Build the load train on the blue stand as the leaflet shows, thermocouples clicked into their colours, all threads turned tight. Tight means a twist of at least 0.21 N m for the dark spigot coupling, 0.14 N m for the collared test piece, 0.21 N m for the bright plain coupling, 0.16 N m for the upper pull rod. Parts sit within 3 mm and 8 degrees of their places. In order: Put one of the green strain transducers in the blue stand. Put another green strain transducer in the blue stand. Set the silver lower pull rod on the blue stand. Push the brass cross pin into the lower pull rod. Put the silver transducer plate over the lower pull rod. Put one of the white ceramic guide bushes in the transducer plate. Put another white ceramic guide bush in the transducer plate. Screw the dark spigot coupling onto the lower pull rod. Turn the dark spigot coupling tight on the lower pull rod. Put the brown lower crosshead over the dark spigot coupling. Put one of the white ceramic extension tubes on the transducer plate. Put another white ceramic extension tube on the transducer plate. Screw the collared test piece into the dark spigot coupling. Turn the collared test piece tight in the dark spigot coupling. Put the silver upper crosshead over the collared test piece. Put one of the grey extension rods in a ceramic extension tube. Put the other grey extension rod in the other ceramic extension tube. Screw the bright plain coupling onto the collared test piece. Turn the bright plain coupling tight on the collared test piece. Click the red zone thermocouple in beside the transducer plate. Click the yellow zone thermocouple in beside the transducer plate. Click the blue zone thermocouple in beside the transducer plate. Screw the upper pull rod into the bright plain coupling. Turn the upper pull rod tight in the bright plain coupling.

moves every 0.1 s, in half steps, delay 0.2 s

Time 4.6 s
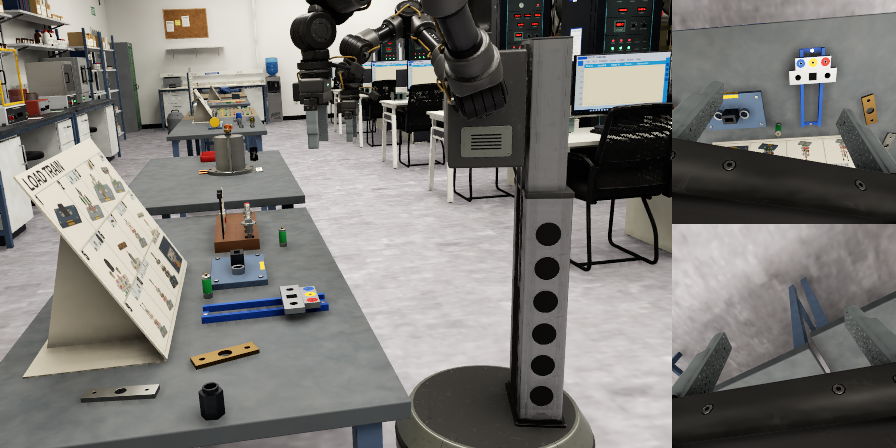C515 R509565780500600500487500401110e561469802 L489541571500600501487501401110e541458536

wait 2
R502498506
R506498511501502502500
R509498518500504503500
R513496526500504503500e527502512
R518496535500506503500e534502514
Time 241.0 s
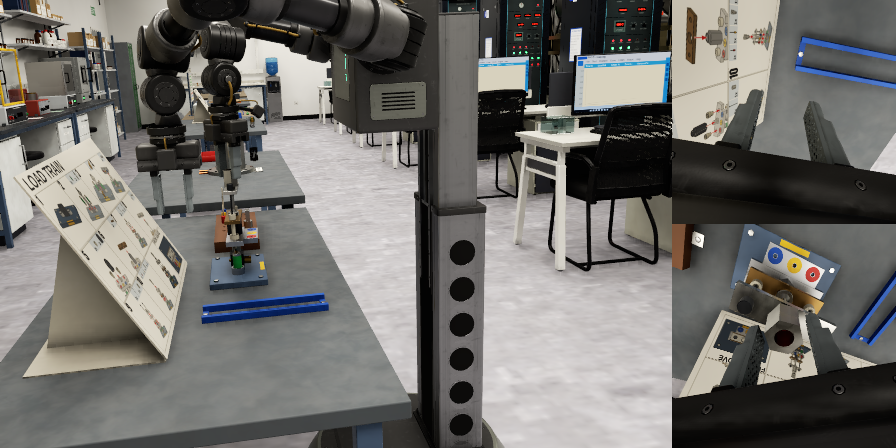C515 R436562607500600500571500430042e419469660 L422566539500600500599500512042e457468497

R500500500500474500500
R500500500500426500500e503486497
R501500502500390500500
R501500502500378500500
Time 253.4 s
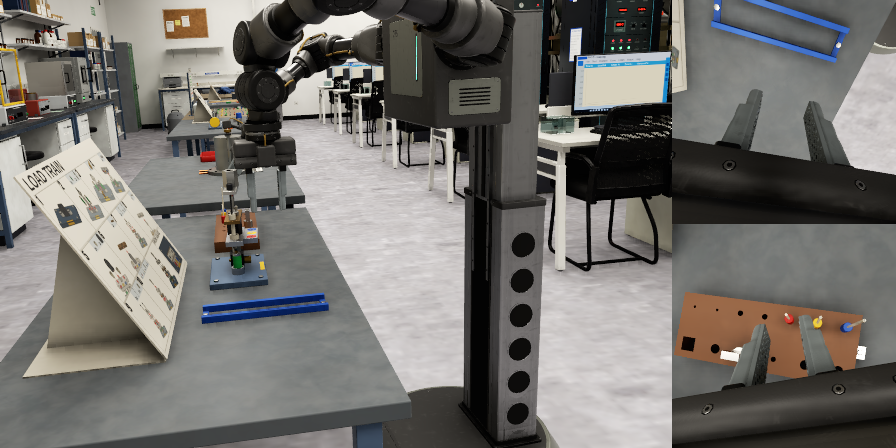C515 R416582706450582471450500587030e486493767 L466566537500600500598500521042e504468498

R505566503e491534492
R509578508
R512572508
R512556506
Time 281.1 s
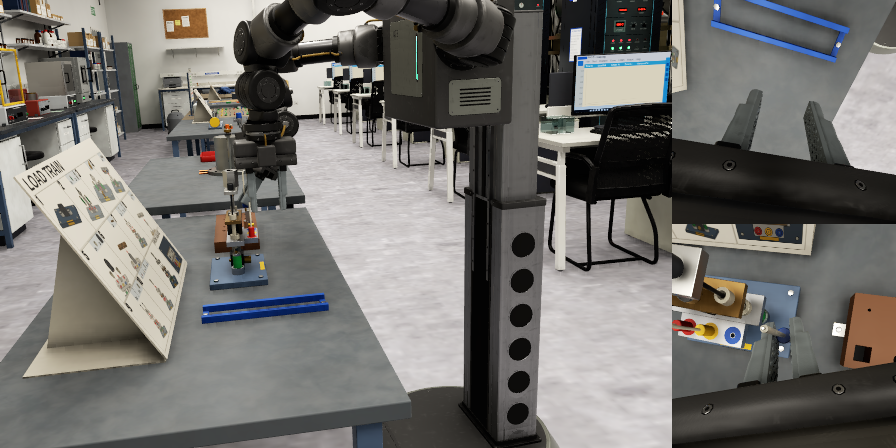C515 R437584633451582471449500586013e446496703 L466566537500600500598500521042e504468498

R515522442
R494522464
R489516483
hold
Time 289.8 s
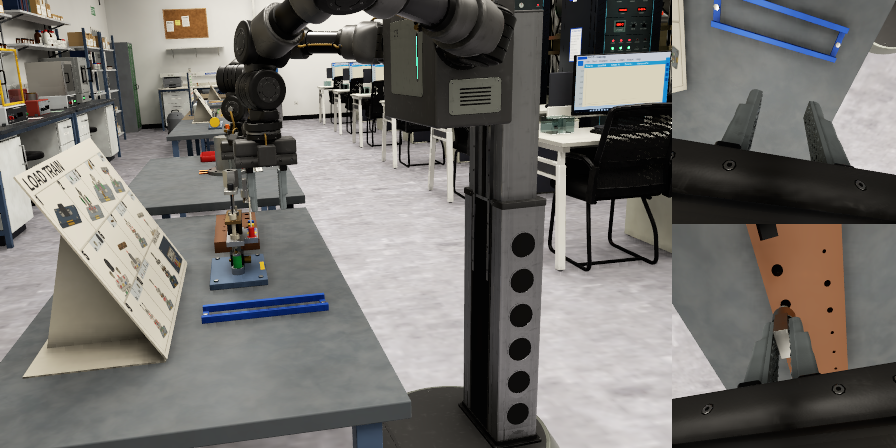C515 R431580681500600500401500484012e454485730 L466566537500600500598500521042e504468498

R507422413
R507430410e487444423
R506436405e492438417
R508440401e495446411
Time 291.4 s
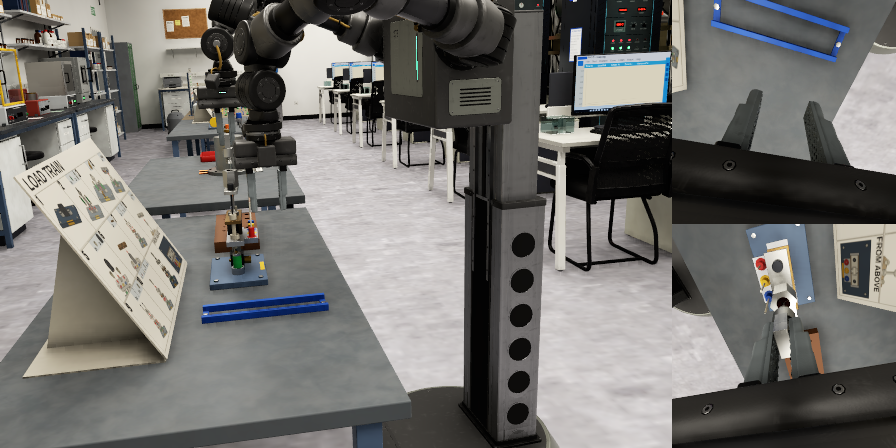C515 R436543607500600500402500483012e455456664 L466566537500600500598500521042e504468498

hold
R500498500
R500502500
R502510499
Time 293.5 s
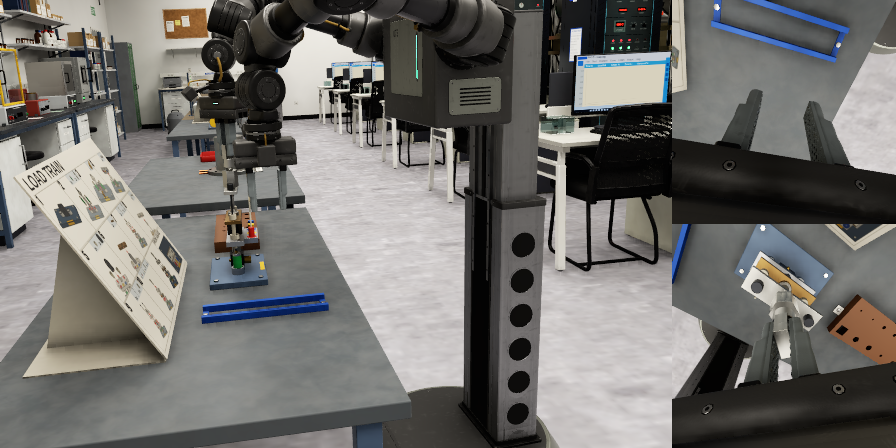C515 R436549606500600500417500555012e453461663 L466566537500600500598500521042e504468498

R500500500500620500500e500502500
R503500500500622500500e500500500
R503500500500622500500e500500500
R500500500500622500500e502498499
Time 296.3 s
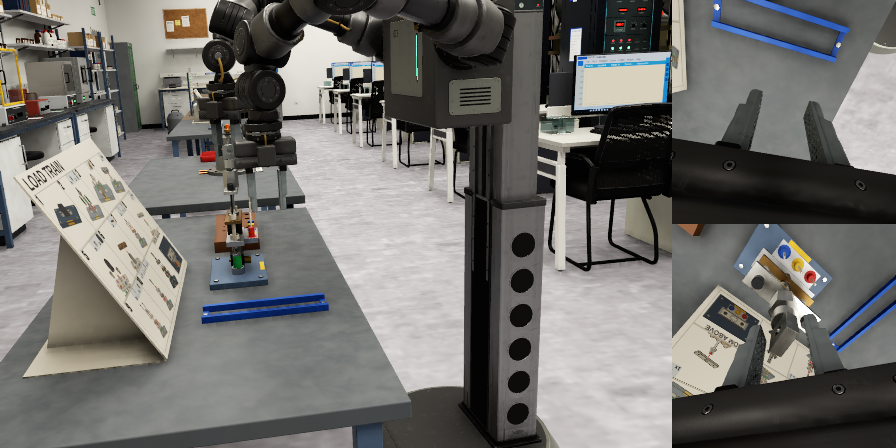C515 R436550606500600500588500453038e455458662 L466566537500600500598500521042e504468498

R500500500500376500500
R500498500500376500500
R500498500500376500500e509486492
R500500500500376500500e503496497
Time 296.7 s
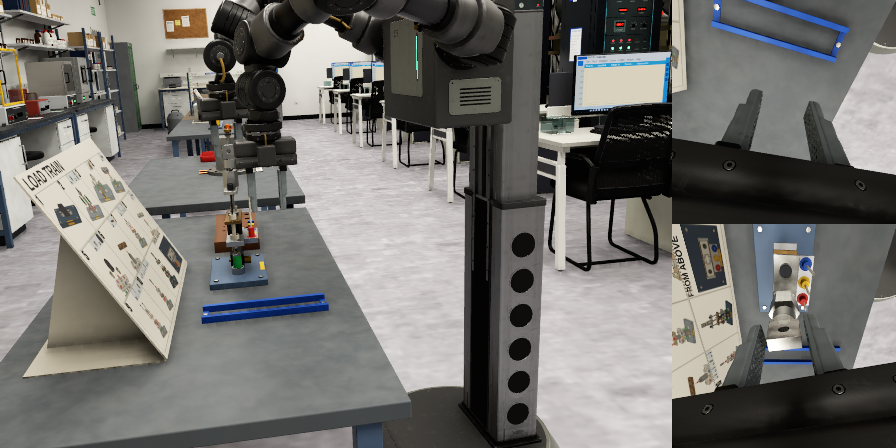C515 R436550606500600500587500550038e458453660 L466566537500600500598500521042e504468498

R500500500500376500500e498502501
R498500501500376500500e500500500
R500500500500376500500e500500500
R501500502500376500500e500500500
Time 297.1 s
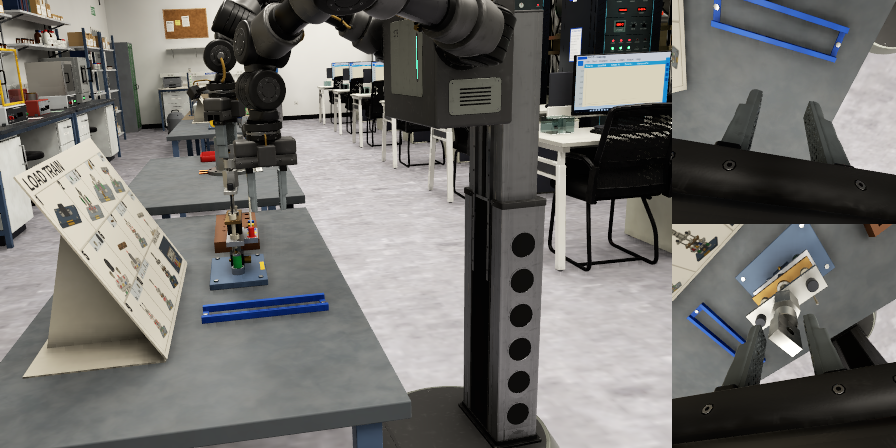C515 R436550606500600500527500596038e459451659 L466566537500600500598500521042e504468498

R501498502500376500500e500500500
R500498500500376500500e500500500
R500500500500376500500e498502501
R500500500500376500500e500500500
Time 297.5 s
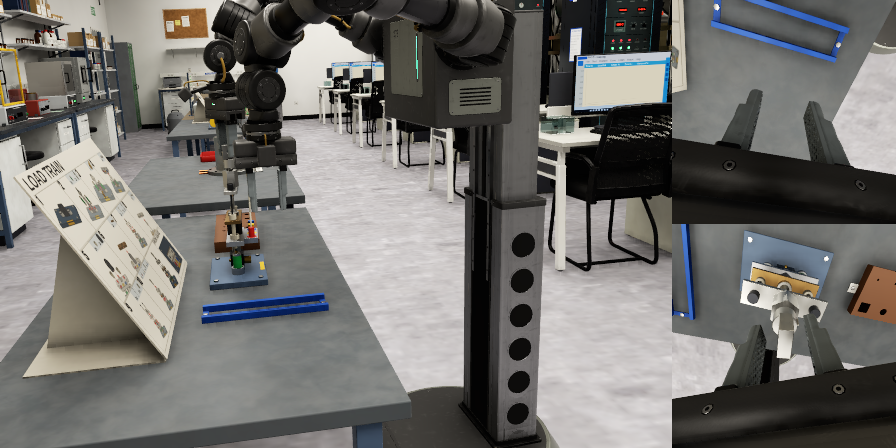C515 R436550606500600500442500581038e459451659 L466566537500600500598500521042e504468498

R500500500500380500500e502498499
R500500500500400500500
R501500502500428500500e498502501
R501500502500458500500
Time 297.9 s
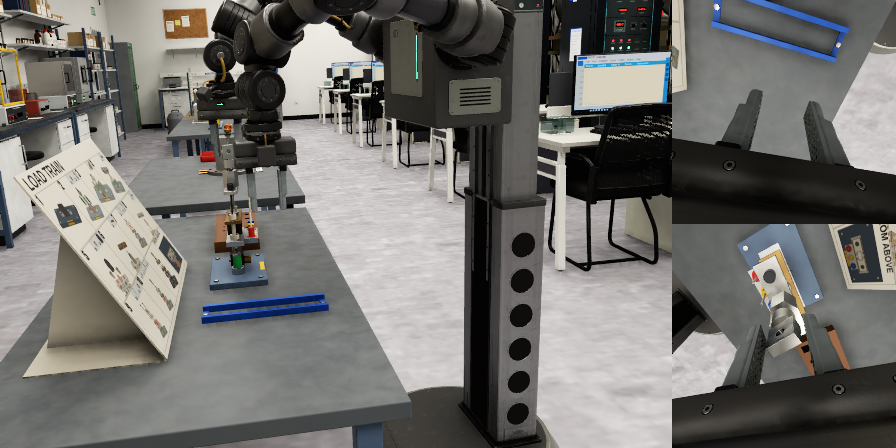C515 R436550606500600500400500507038e459451659 L466566537500600500598500521042e504468498

R500500500500482500462
R498500501500494500500
hold
hold
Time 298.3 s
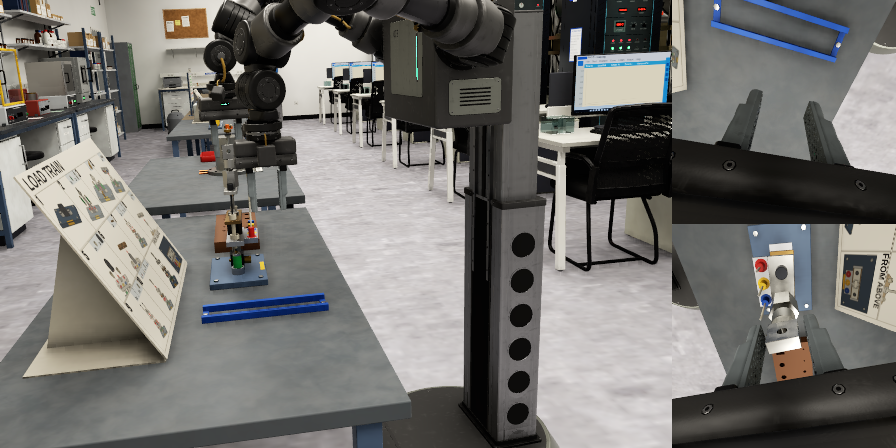C515 R436550606500600500404500471038e459451659 L466566537500600500598500521042e504468498

hold
hold
R500498500500508500500
R502500499500550500500
R500500500500596500500
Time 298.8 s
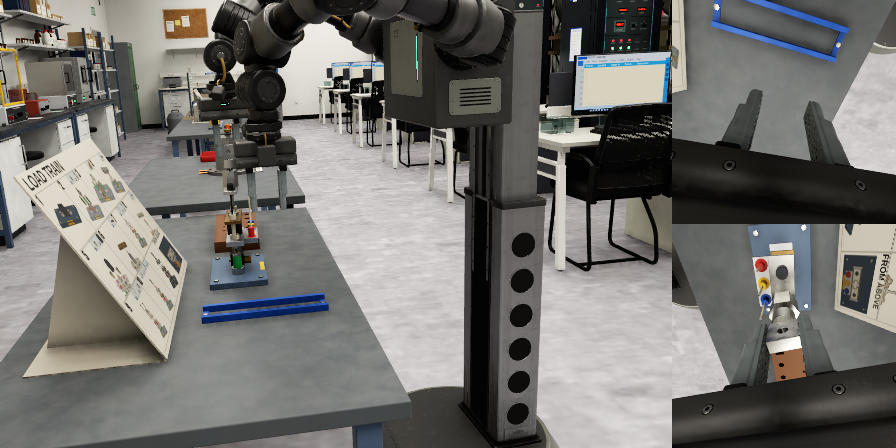C515 R436550606500600500404500470028e459451659 L466566537500600500598500521042e504468498

R500500500500620500500
R500500500500622500500
R500500500500624500500
R501498502500626500500
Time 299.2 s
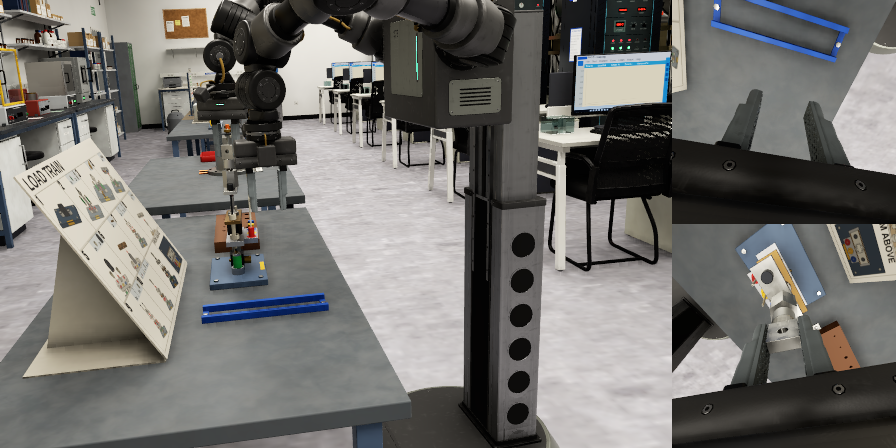C515 R436550606500600500403499526028e457454660 L466566537500600500598500521042e504468498

R503498500500624500500
R502498499498624501500e493514503
R502498499500626500500e498504501
R502498499500626500500e502498499
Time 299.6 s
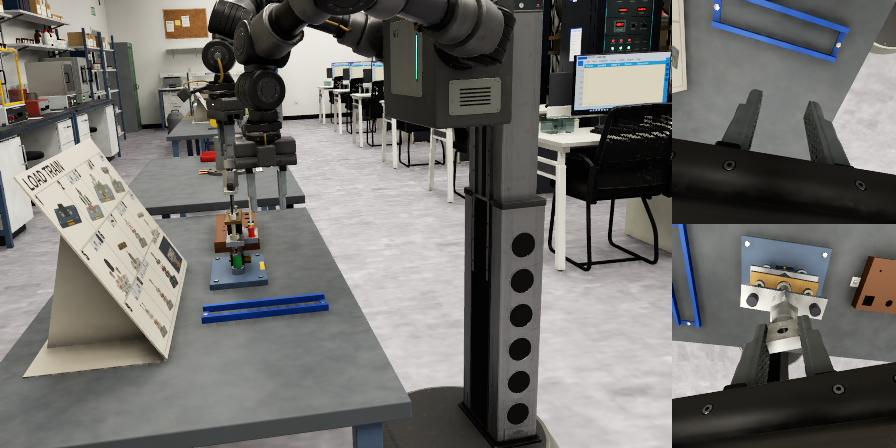C515 R436550606500600500450500586028e453461662 L466566537500600500598500521042e504468498

R502498499498624501500e498502501
R500498500498622501500e500498503
R500498500498626501500e500500500
R500498500500624500500e500500500
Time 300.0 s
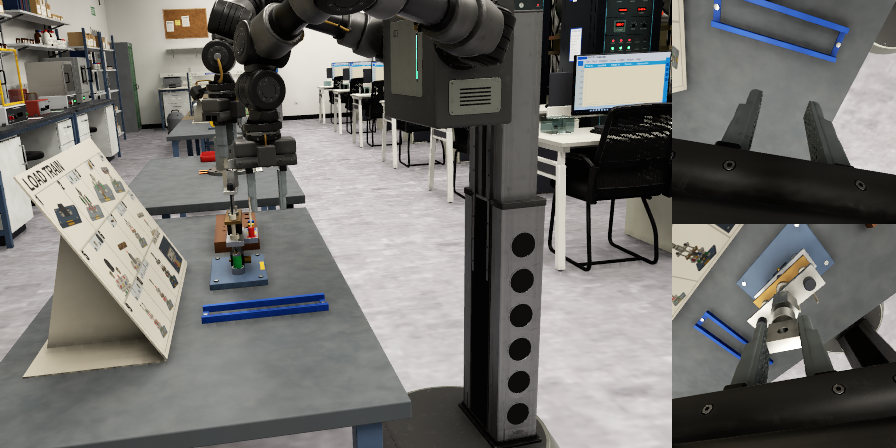C515 R436550606500600501546500589028e453461662 L466566537500600500598500521042e504468498

R500498500500624500500e500500500
R500498500498624501500e498502501
R502498499498626501500e501496502
R502498499500624500500e500500500
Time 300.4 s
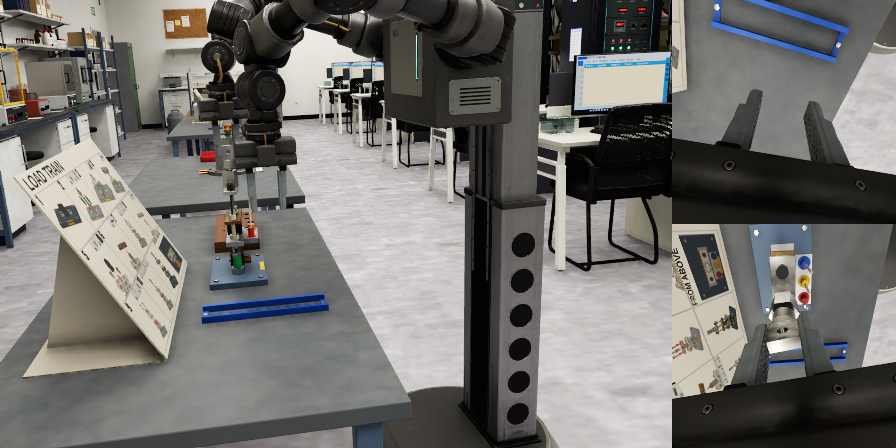C515 R436550606500600501598500520028e453462662 L466566537500600500598500521042e504468498

R500498500500624500500e500500500
R500498500498620501500
R500498500498600501500
R500498500500574500500e496512501
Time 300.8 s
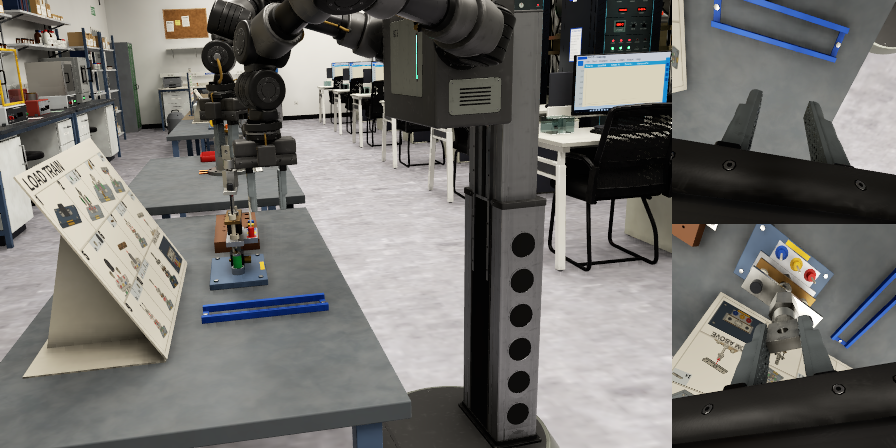C515 R436550606500600500584500445028e453462662 L466566537500600500598500521042e504468498

R500498500500542500500
R502498499500518500500
R502498499501506502500
hold
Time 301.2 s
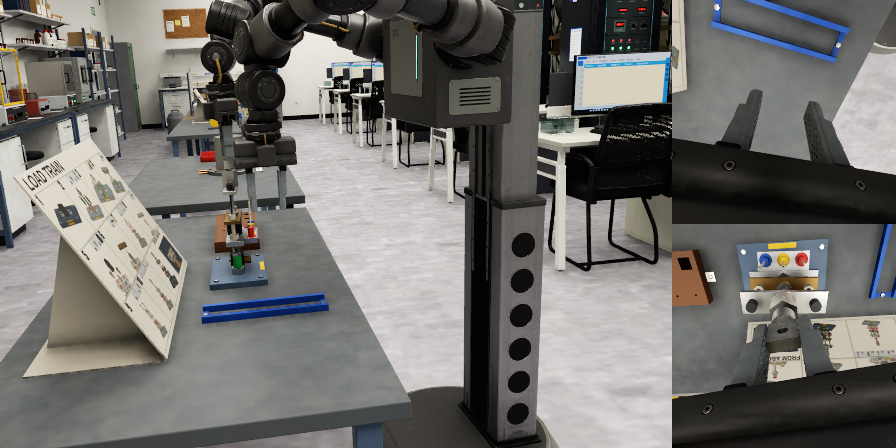C515 R436550606500600500534500406028e452464663 L466566537500600500598500521042e504468498

R501498502500500500500
hold
hold
hold
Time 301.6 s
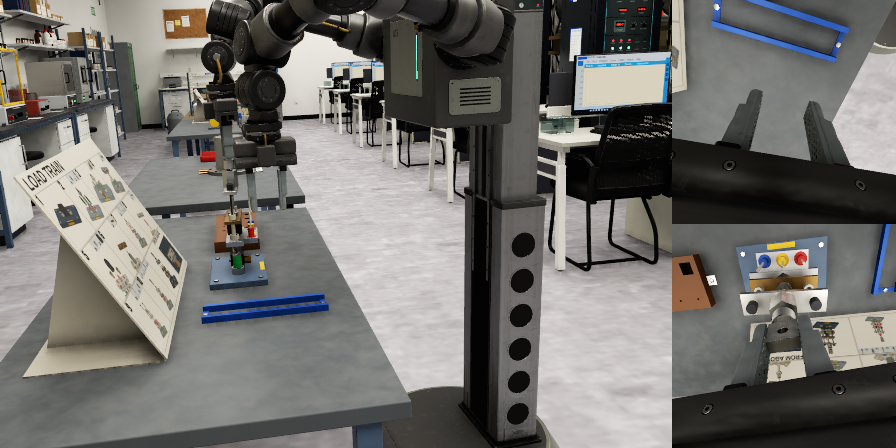C515 R436550606500600500529500404028e452465663 L466566537500600500598500521042e504468498

hold
R503496500
hold
hold
hold
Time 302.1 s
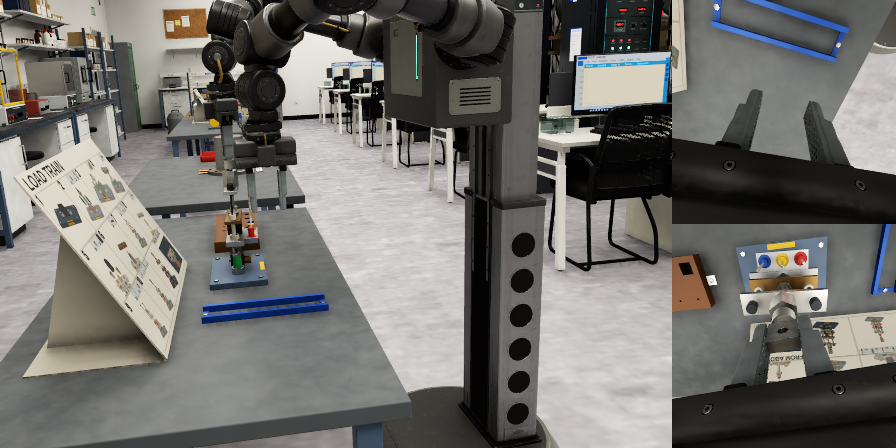C515 R436550606500600500529500404028e452465663 L466566537500600500598500521042e504468498

R501496502500500500510
hold
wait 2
R500500500500474500500
R500502500500426500500
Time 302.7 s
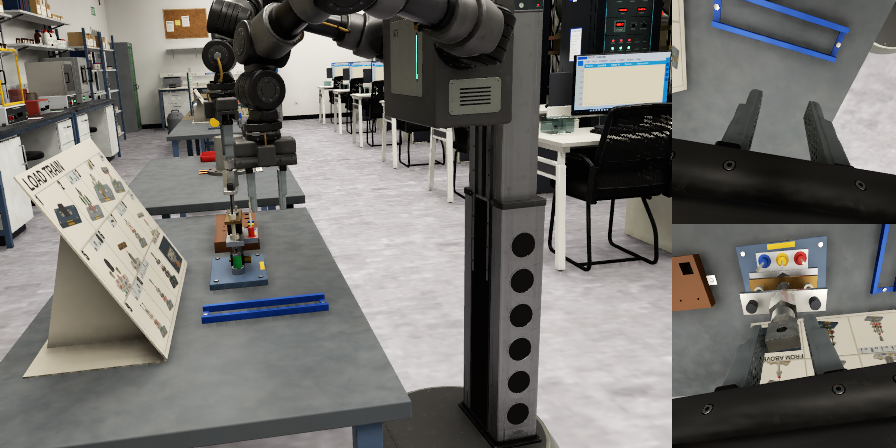C515 R436550607500600500529500404038e452464664 L466566537500600500598500521042e504468498

R500500500500390500500e511474491
R501500502502376499500
R503498500500376500500
R502500499500374500500e514472492
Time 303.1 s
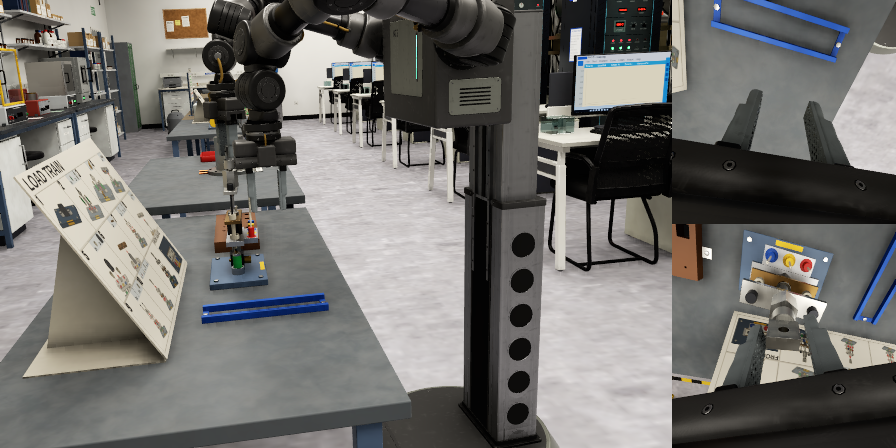C515 R436550606500600500568500426038e453462663 L466566537500600500598500521042e504468498

R498500501500374500500
R498498501500376500500
R500498500500376500500e517470489
R500498500500376500500
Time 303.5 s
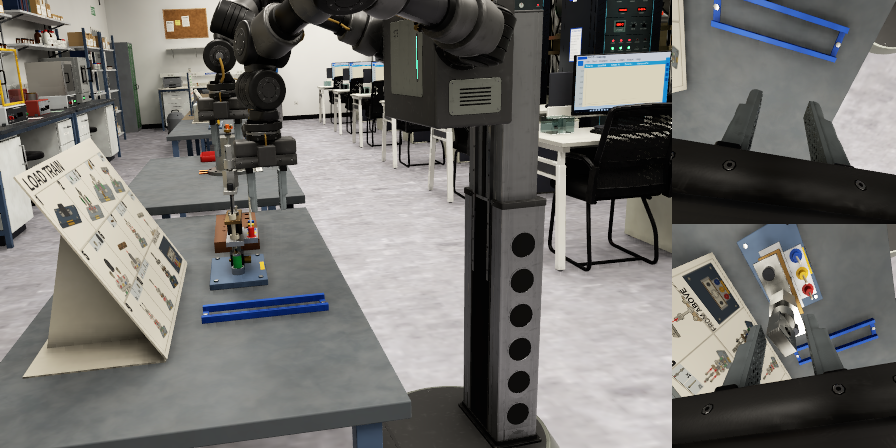C515 R436550606500600500600500496038e456456661 L466566537500600500598500521042e504468498

R501500502500376500500e512482490
R501500502500376500500e505494496
R500500500500376500500e502498499
R500500500500376500500e500500500
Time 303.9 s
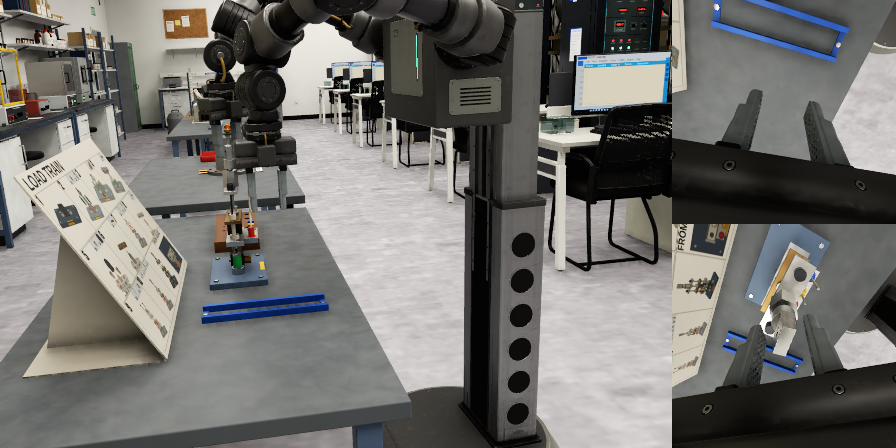C515 R436550606500600500557500582038e459451659 L466566537500600500598500521042e504468498

R500500500500376500500e498502501
R500500500500376500500e500500500
R500498500500376500500e500500500
R500500500500376500500e500500500
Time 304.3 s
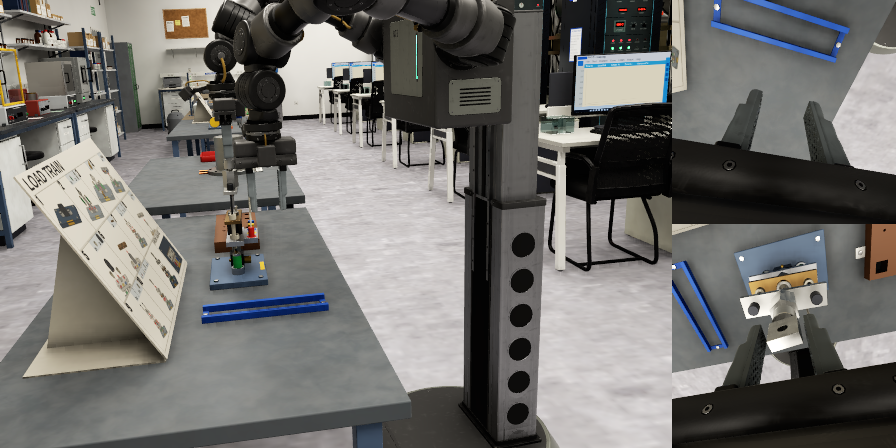C515 R436550606500600500472500596038e459451659 L466566537500600500598500521042e504468498

R500500500500376500500e500498500
R501500502500376500500e500498500
R501498502500388500500
R500500500500414500500e498504501
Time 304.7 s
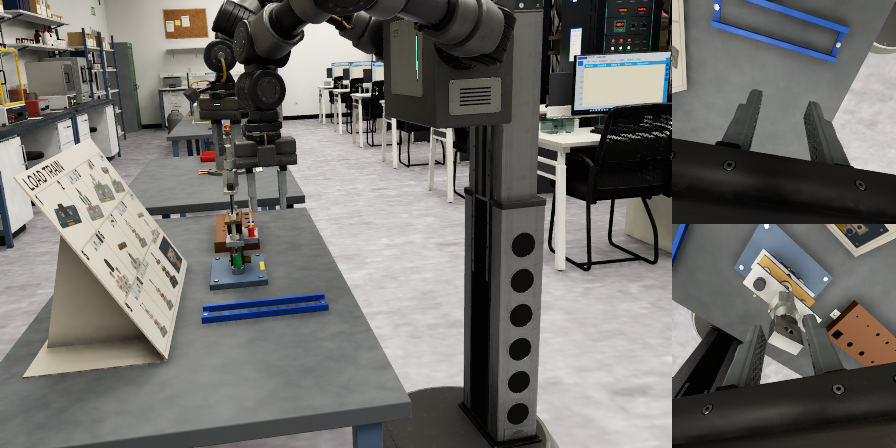C515 R436550606500600500408500538038e459451658 L466566537500600500598500521042e504468498

R500500500500444500500
R500500500500470500500
R498498501500488500462
hold
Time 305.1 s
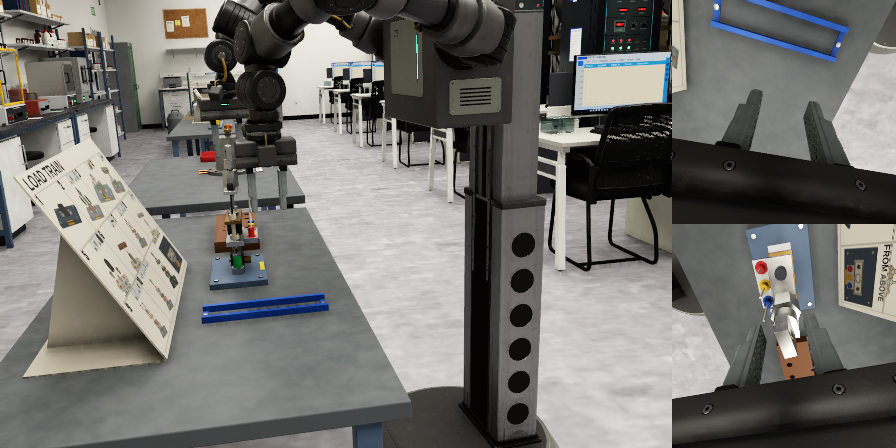C515 R436550606500600500403500476038e459451659 L466566537500600500598500521042e504468498

hold
hold
hold
hold
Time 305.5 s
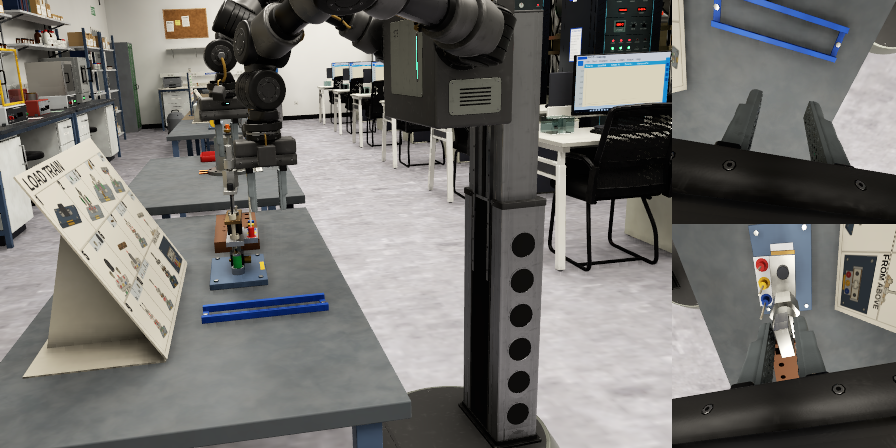C515 R436550606500600500405500470013e459450659 L466566537500600500598500521042e504468498

R500500500500528500500
R500500500500574500500
R500500500500610500500
R500500500500624500500
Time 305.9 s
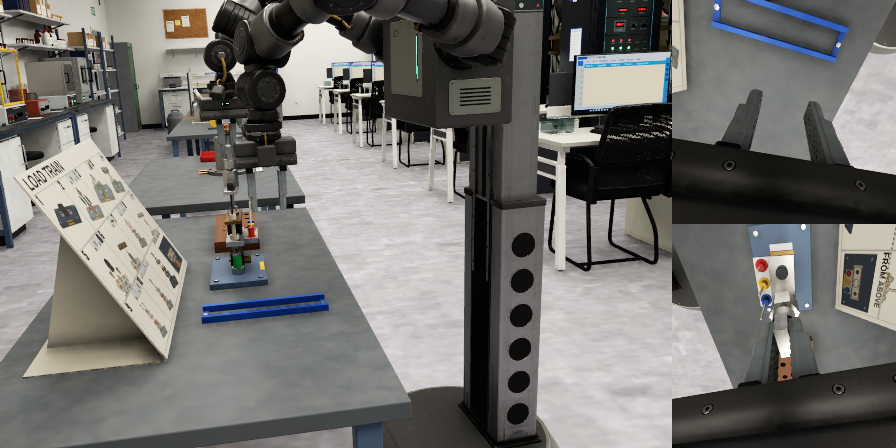C515 R436550606500600500404500472012e459451659 L466566537500600500598500521042e504468498

R501500502500626500500
R501500502500624500500
R503500500500624500500
R502500499500624500500
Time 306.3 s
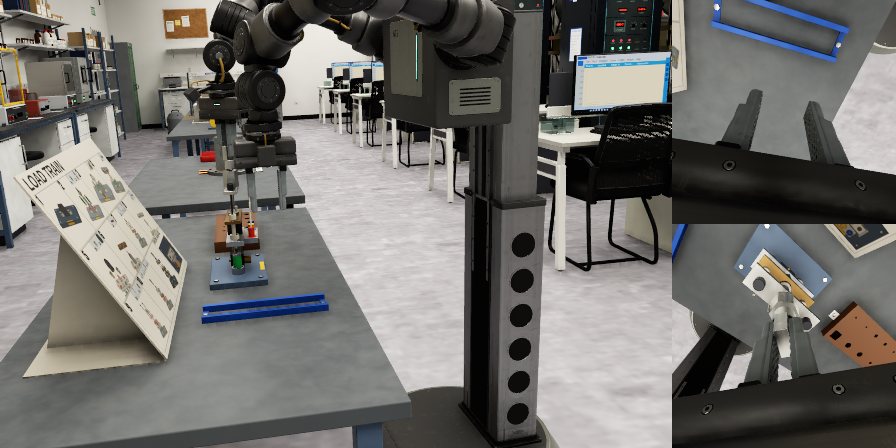C515 R436550606500600500417500556012e455456661 L466566537500600500598500521042e504468498

R500500500500624500500e496510501
R500500500500624500500e500502500
R503500500500624500500e502496499
R503500500500624500500e500500500
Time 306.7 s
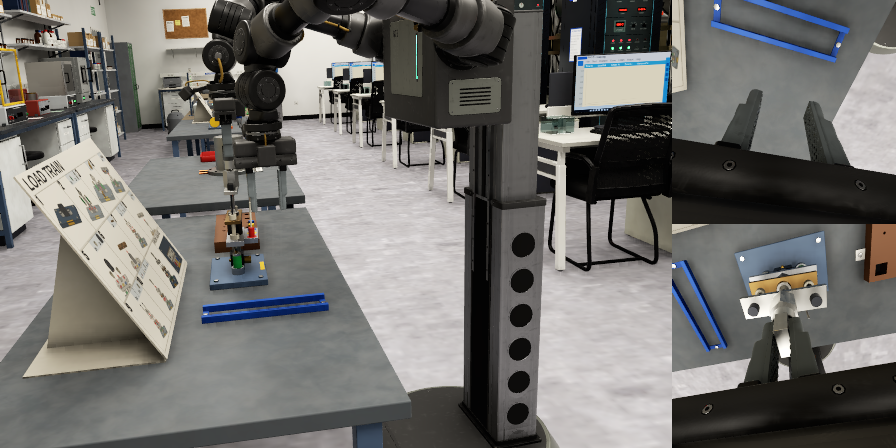C515 R436550606499600500481500598012e453461663 L466566537500600500598500521042e504468498

R500500500500622500500e500500500
R500500500500624500500e502500499
R500500500500624500500e500502500
R502500499500626500500e502498499
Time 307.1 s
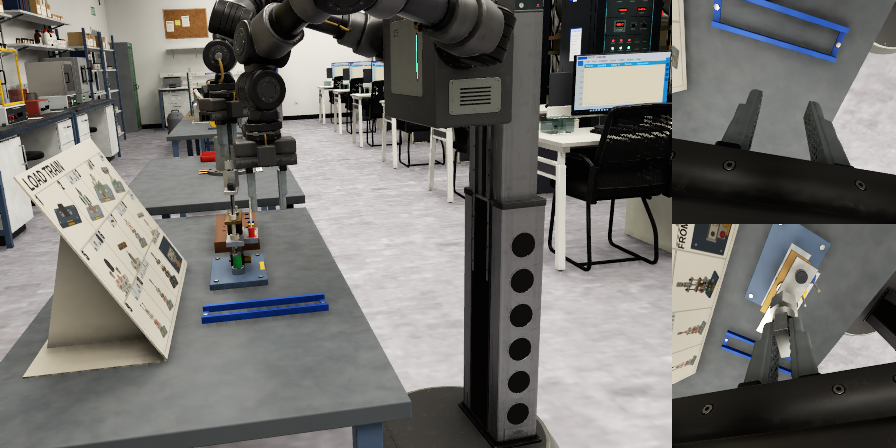C515 R436550607499600500565500576012e453461663 L466566537500600500598500521042e504468498

R500500500500624500500e500500500
R500500500500624500500e500500500
R500500500500626500500e500500503
R500500500500626500500e498504501
